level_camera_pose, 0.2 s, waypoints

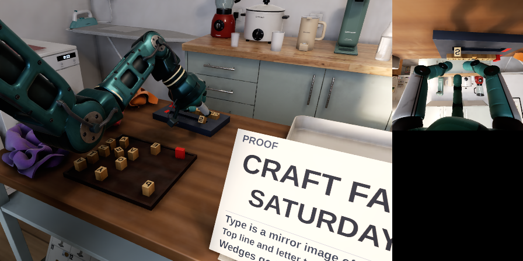R 16 323 756, 33 67 67, -61 -39 69, 25, tips 0 -21 152, 18 11 152, -18 10 152. Base. Camera 406, 1 47 88, 100 -2 0
R504581439533567567439461569025t500500500i500500500m500500500 B500500500

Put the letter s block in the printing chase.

R504581439532567567439461569025i499500500
